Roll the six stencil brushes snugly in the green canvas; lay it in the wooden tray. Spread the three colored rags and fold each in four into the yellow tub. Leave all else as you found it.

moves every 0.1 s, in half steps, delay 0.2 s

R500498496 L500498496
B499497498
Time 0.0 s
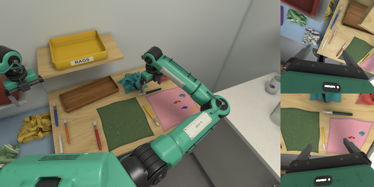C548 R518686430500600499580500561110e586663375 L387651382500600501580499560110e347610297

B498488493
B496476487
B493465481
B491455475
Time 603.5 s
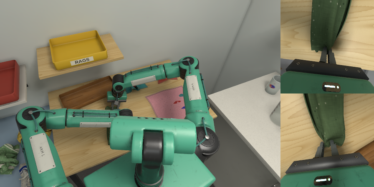C548 R464727425481598495403481483022e564650429 L474727370477597499596523517005e399649349

R496500498498500502497
R496500498
R496500498500500502497
R494500498500500504500
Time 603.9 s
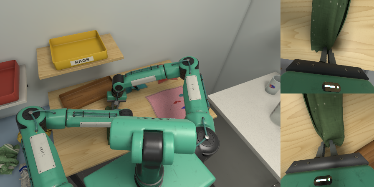C548 R464727425480598494404480483017e564650429 L474727370477597499596523517005e399649349

R496500498500500504497
R496500498
R496498496500500502497
hold
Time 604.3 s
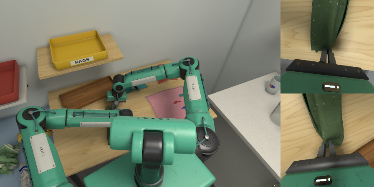C548 R463728425479598494404478483012e565651429 L474727370477597499596523517005e399649349

R498500498500500500497
hold
hold
hold
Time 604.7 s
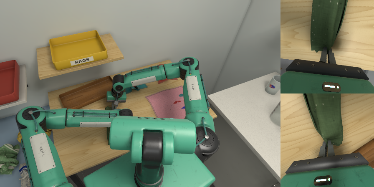C548 R463728424478597494404477483006e565651429 L474727370477597499596523517005e399649349

L500502496500502500490
R500500498500500500490
hold
hold
hold
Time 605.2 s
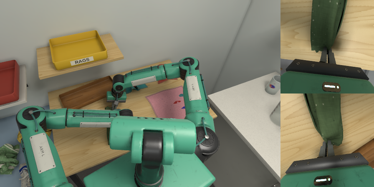C548 R463728424478597494404477483005e565651429 L474727370476597500596523517004e400649349

hold
R500496498502500498500 L500498498498500498500
R500490498 L500492498498498496500
R500484498502500496500 L500486496500498494500
R498480496502500494500 L500482496500500492500
R498478496502500494500 L500478496500500492500
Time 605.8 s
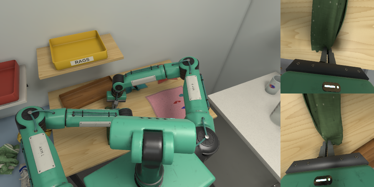C548 R463727425479598494404478483005e565650429 L474726370478598499596522517004e399649349

R498478496502500494500 L498478498500498494500
R498478496502500496500 L496480498
R496480496502500498500 L494480496498500498500
R494480496502500500500 L492480496
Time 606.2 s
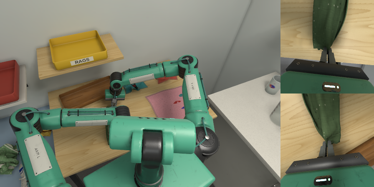C548 R462722424483598495403483483005e563648429 L473722370483599498597517518004e396648347

R492480496502500500500 L490480496498500500500
R492480496502500500500 L492480496
R492480496502500500500 L492480496
R494480496 L492482496
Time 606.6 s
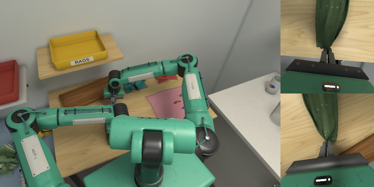C548 R461718424483599497403483483005e562646429 L471718370483599497597517517004e394646345

R494478496e492486498 L492482494
R494478496 L492480494
R494480496 L492480496
R496482496 L492482496
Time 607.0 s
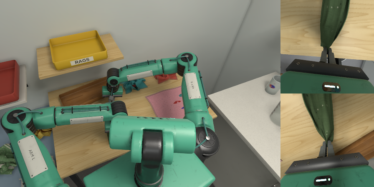C548 R460714424483599497403483483005e560643429 L470714369483599497597517517004e392644343

R496482496 L494482496
R496484496 L496486496
R498488496 L496490496
hold
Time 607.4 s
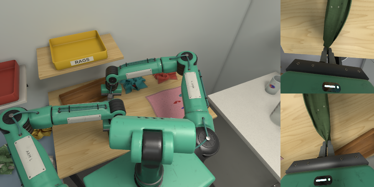C548 R459711424483599497403483483005e560641428 L468710369483599497597517517004e391642342

hold
R500498498 L500498498
hold
hold
hold
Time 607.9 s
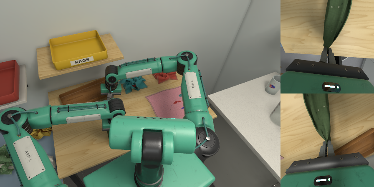C548 R458710424483599497403483483005e559641428 L468710369483599497597517517004e390641341

hold
hold
hold
hold
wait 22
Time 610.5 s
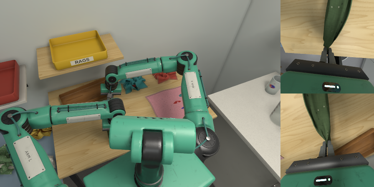C548 R458710424483599497403483483005e559641428 L468710369483599497597517517004e390641341

hold
hold
hold
hold
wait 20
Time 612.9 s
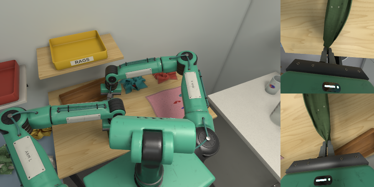C548 R458710424483599497403483483005e559641428 L468710369483599497597517517004e390641341

hold
hold
hold
hold
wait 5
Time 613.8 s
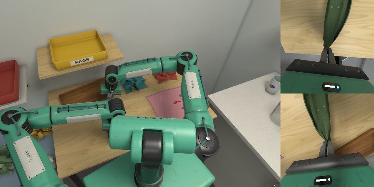C548 R458710424483599497403483483005e559641428 L468710369483599497597517517004e390641341

hold
hold
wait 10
R502496498500504504500 L494496496500504504500
R506494498500510506500 L486492495500510506500
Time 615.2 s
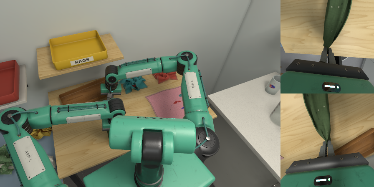C548 R458710424483599497403483483005e559641428 L468710369483599497597517517004e390641341

R510492500498514510500 L478490495498516510500
R510490500499518512500 L472490495499520514500
R510490502499520512500 L470490497501522514500
R510490502501520512500 L466488502501524514500
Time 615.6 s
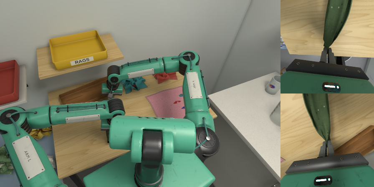C548 R459709424479598498403479489005e563641428 L465708369479598498597521510004e390639341

R506490502501520512500e524496497 L464490504501524512500
R506490502501522512500 L462492506501524512500
R506492504500522510500 L458492510503524512500e487482483
R506492506502522510500 L461492514503522512500
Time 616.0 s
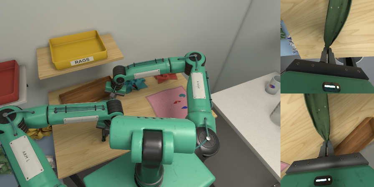C548 R461708425470595502405470503005e570641428 L458707369469595502595531494004e389636339

R506492504502520510500 L461492516503522512500
R506492506503520512500 L461492518503524512500
R504492506503522512500 L461490520505524512500
R504492506502522510500 L463490522505524512500
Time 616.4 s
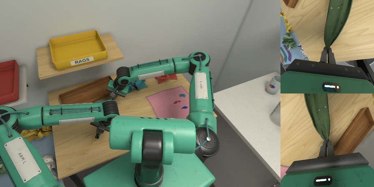C548 R463706426463593508409463518005e575641427 L449706373462592509589539478004e386632335

R504490506504520510500 L461492524507522512500
R504490506504520510500 L461492526506522510500
R504490506504522510500 L461490530507524512500
R504490506506522510500 L462490532507524512500
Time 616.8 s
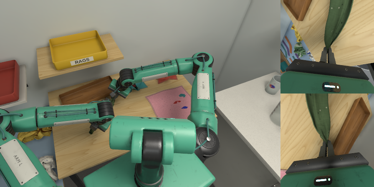C548 R464705428458589516416455531005e579642427 L441704378457588519581547465004e383630331

R502492508506520510500 L464490534506522510500e485490479
R502492510506522510500 L464490534506522510500
R502492510504522510500e500498500 L466492534506522510500
R500490508504520510500 L466494536506522510500
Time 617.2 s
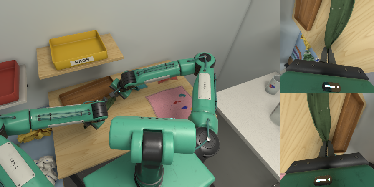C548 R465704430455585527426448542005e581642426 L433702385454584531570555454004e380629327

R496490510506520510500 L468492536508518510500
R495492510508522510500 L470492536508516508500
R493492512508522510500 L470492538508516508500
R493492516508520510500 L472494537508516508500
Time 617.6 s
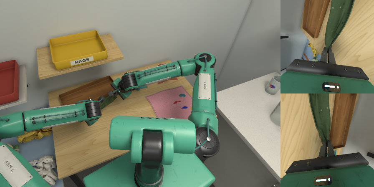C548 R465702433454581537437441550005e580642426 L426701394454579542558562447004e377628323

R491492518510520509500 L472494537508516508500e491502488
R489492521510520509500 L472494539508516506500e491502488
R487492525510518509500 L474494537508514506500
R487494527508518508500 L472496537508514506500
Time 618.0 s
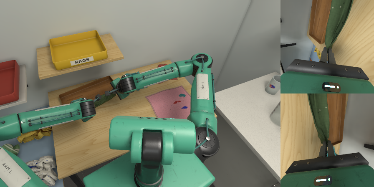C548 R463701437456575549450434555005e577644427 L419700403456573551548568444004e374629320

R485498529506514506500 L472500539506510506500
R482498533506508504500 L472500539504506504500
R478500535504506504500e474502503 L476500539504506502500
R476500537504506504500 L476500539504506502500
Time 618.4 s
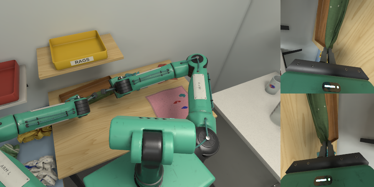C548 R460700443459569559460428557005e572645428 L413700412458569559540572444004e373630318

R476500537504506502500 L474500539504504502500
R476502537504504502500 L474500541504504502500e507508512
R476504537502504502500 L476502539502504502500
R478504537 L476504539502504502500
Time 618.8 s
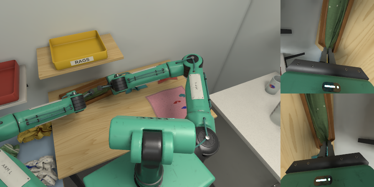C548 R455701451460567563464426556005e567646429 L407700421460567562537574444004e372633319

R480506535 L476508539500502500500
R480512531498500498500 L476512537
R483520523494500496500e474504501 L481518529494500496500
R489526515490500495500e478504501 L487526519490500495500
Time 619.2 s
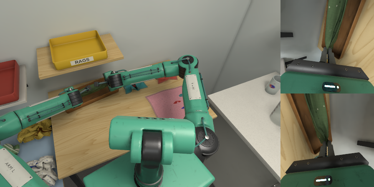C548 R449703460461566564465425556005e562648429 L402702430461567563535575443004e374635322

R496524508490500495500e480508501 L492526508490500495500
R498518504494500496500e486508501 L498520504494500494500
R500508500498500498500 L500508500
hold
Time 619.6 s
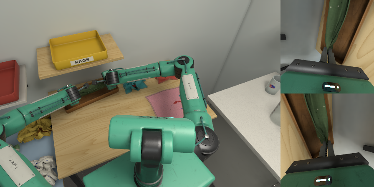C548 R447708464463572559463430561005e558649429 L398707435463572559537570439004e375638326

hold
hold
hold
hold
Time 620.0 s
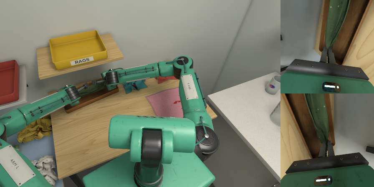C548 R446710465464573558462431562005e557649430 L398709436464573558539568438004e376638326

hold
R502496500
hold
hold
hold
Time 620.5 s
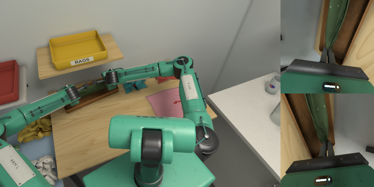C548 R447710465464573559462431562005e557649430 L398709436464573558539568438004e376638326

hold
R500502498498500498500 L500502498498502500500
R498506500496500498500 L498508500496502498500
R496510502494500496500 L496512504494500498500
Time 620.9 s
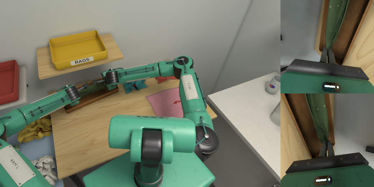C548 R447710465464573558462431562005e558649430 L398709436464573558539568438004e376638326

R496512504494500496500 L496512508494500496500
R494512506494502496500 L496512508494500496500
R494512508494502496500 L494510508494500496500
R493510510494500496500 L492510508
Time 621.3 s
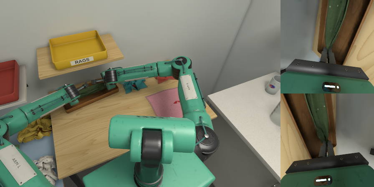C548 R446712466466576555460435565005e556650430 L397712437466576555540564435004e376640327

R493510510494500496500 L491510510496500496500
R493508510496500496500 L493508512494502496500
R493508512496500496500 L493506512494500496500
R493508512494500496500 L493508512494500496500
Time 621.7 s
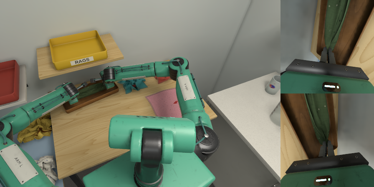C548 R444715469469580551459440568005e552651429 L396715440468579552541561432004e378642329

R493508512494500496500 L491508512494500496500
R493508510494500496500 L491508510494500496500
R493508510494500496500 L493508510494500496500
R493506510494500496500 L495508510494500496500
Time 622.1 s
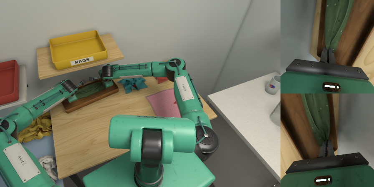C548 R442717472471583548457444571005e549652429 L394717443471583548543556429004e379644332

R495506510494500496500 L495506510494500496500
R496504506494500496500 L494506506494500496500
R498502504 L496504502496500498500
R498500502498500498500 L498500500498500500500
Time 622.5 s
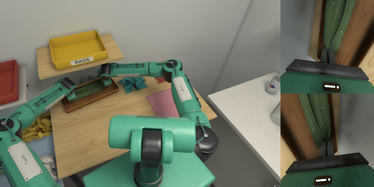C548 R440719475473586544455449573005e545654429 L392719446473586544545551427004e382647335

hold
hold
hold
hold
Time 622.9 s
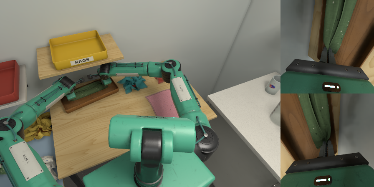C548 R440720475474587542454450574005e543654429 L392719446474587542545550426004e382648336

R500498500 L500498500
R498500502 L498498502e508502506
R498500502502502502500e490500498 L498498502502500500500e508504510
R498498502 L496496502e506502506
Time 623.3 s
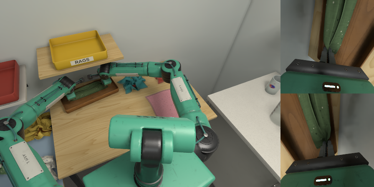C548 R440720476474587542454450574005e543654429 L392719447474587542545550426004e382648336

R498496502502500502500 L498496502e506504506
R498500502 L498498502502500502500
hold
hold
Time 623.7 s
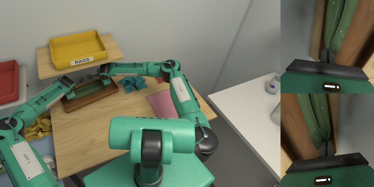C548 R439720477473586544455449573005e542654428 L391719448474586543545551426004e383647336

hold
hold
L500498498
R502498498502500500510 L500498498500500500511
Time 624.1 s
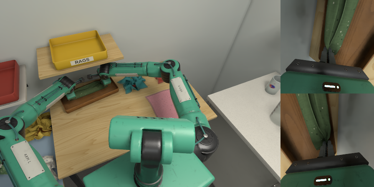C548 R439720477473586544455449573005e542654428 L391719448473586544545551427004e383647336

hold
hold
hold
hold
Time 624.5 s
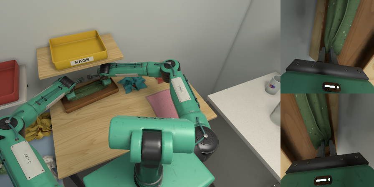C548 R439720477473586544455448573015e542654428 L391719448473586544545551427015e383647336

hold
hold
hold
hold
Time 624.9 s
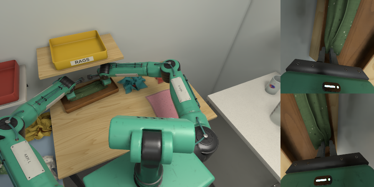C548 R439720477473586544455448573015e542654428 L391719448473586544545551427015e383647336

hold
hold
hold
hold
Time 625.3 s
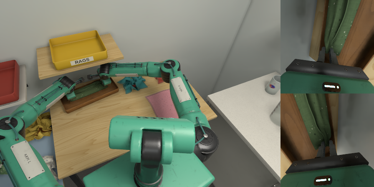C548 R439720477473586544455448573015e542654428 L391719448473586544545551427015e383647336

hold
hold
hold
hold
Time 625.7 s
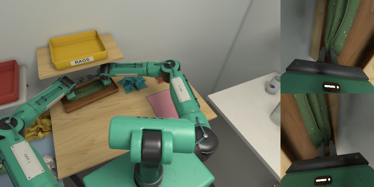C548 R439720477473586544455448573015e542654428 L391719448473586544545551427015e383647336

hold
hold
hold
hold
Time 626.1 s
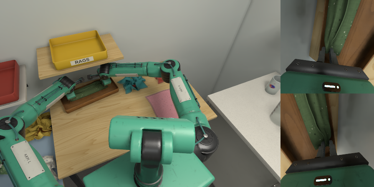C548 R439720477473586544455448573015e542654428 L391719448473586544545551427015e383647336

hold
hold
hold
hold
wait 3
